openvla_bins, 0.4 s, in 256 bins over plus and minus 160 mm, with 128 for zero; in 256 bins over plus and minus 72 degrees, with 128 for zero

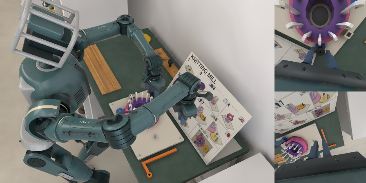R 177 110 1138, 0 67 75, 29 71 -64, 14. L 77 11 1428, 1 67 74, -66 -55 50, 37. Base. Camera 1143, 0 -67 -74

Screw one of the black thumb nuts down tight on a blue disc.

128 128 128 128 128 128 33 128 128 128 127 72 66 86 128 128 128
